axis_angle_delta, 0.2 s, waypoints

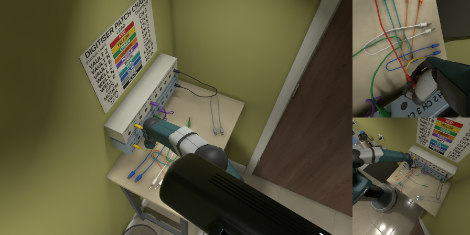R 380 621 965, 68 43 -60, -65 -2 -76, 1, tips 20 34 106, 19 57 107, 6 45 63. Base. Camera -107 192 2004, 49 29 -82, 46 -89 -4

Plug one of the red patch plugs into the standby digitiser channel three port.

position: 0.0 0.4 0.2; rotation: -0.05 0.03 1.00 0.5; gripper: 0.0; thumb: 0.0 1.5 -0.8; index: 0.4 -1.6 -1.1; middle: 0.0 0.0 0.0
base: 0.0 0.0 0.0
